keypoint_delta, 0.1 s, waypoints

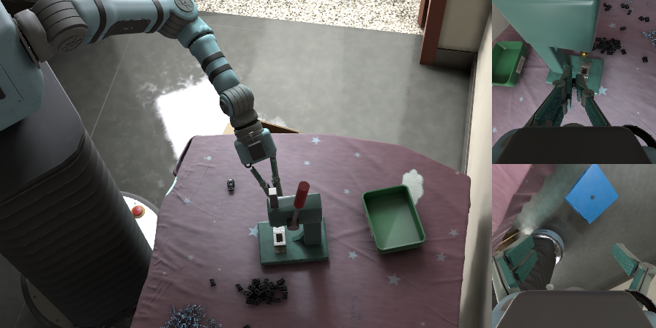R -726 1223 199, 0 100 0, -85 0 -53, 120. L -78 1404 741, 31 67 -68, -94 12 -31, 6. Camera 1524, -9 86 50, 99 10 0

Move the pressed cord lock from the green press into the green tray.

R500500499 L512486514528501512515503515
